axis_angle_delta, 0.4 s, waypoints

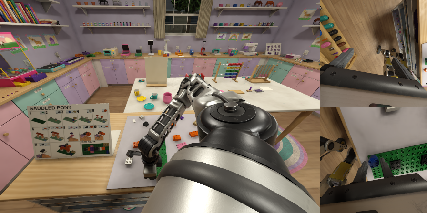R 238 -244 46, 0 0 -100, 57 -82 0, 36. L 351 395 406, 0 0 -100, 0 -100 0, 110. Base. Head -58 36. Camera 86 -74 590, 43 -69 -59, -85 -53 0

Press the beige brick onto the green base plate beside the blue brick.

right position: 0.0 -0.4 1.7; rotation: 0.14 -0.14 0.98 0.3
left position: 0.0 0.0 0.0
base: 0.0 0.0 0.0
head: 0.1 0.0
